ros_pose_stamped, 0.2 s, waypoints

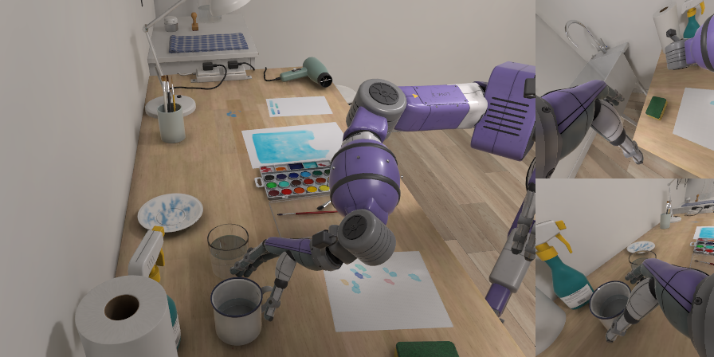R 682 -425 828, 63 -28 -72, -41 -91 0, 96, tips 15 -12 123, 21 106 124, 4 106 125, -13 107 122. L 479 -72 1002, 0 0 -100, -100 0 0, 96, tips 15 12 123, 21 -106 124, 4 -106 125, -13 -107 122. Camera 1129 -53 1432, -67 -51 -54, -60 80 -1
right_pose: {position: {x: 0.6824, y: -0.4250, z: 0.8282}, orientation: {x: 0.908, y: -0.193, z: 0.365, w: 0.076}}
right_gripper: {position: 0.0960}
right_thumb: {thumb_x: 0.0150, thumb_y: -0.0121, thumb_z: 0.1230}
right_index: {index_x: 0.0211, index_y: 0.1057, index_z: 0.1242}
right_middle: {middle_x: 0.0040, middle_y: 0.1063, middle_z: 0.1253}
right_ring: {ring_x: -0.0125, ring_y: 0.1067, ring_z: 0.1216}
left_pose: {position: {x: 0.4793, y: -0.0722, z: 1.0023}, orientation: {x: 0.707, y: -0.707, z: -0.001, w: 0.000}}
left_gripper: {position: 0.0960}
left_thumb: {thumb_x: 0.0151, thumb_y: 0.0120, thumb_z: 0.1231}
left_index: {index_x: 0.0211, index_y: -0.1057, index_z: 0.1242}
left_middle: {middle_x: 0.0040, middle_y: -0.1062, middle_z: 0.1253}
left_ring: {ring_x: -0.0125, ring_y: -0.1069, ring_z: 0.1216}

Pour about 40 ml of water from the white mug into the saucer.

right_pose: {position: {x: 0.6992, y: -0.4324, z: 0.8082}, orientation: {x: 0.907, y: -0.192, z: 0.366, w: 0.075}}
right_thumb: {thumb_x: 0.0149, thumb_y: -0.0120, thumb_z: 0.1231}
right_index: {index_x: 0.0211, index_y: 0.1056, index_z: 0.1242}
left_pose: {position: {x: 0.4793, y: -0.0725, z: 1.0033}, orientation: {x: 0.707, y: -0.707, z: 0.000, w: 0.000}}
